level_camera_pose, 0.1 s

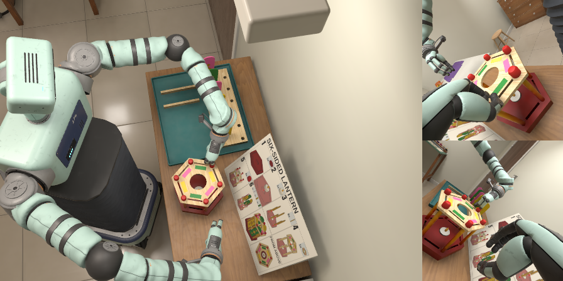R 29 1240 204, 5 95 32, 29 -32 90, 25, tips 13 21 104, 18 58 105, 3 59 105. L 21 1291 468, 1 100 -2, 26 1 96, 0, tips 29 -55 85, 17 -35 53, 5 -33 52. Base. Camera 1439, 1 92 39, 100 -2 0
R507810301505595532529468590025t500500500i500500500m500500500 L505823367501600498526501596000t500500500i500500500m500500500 B500500500

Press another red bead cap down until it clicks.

R508810301505595532529468590025 L505820367500600500526500597000t500499500i500500501m500499501
